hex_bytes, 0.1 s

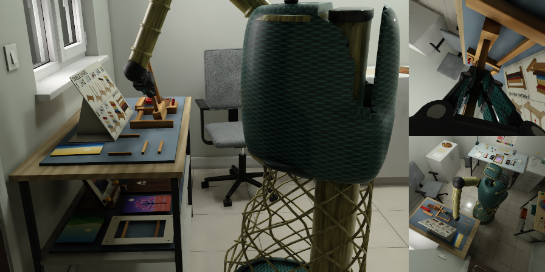R -242 392 1765, 12 52 85, -98 20 1, 15. Base. Camera 1347, -1 33 95, 100 2 0

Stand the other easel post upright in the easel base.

81B801812800800800FEF800800800
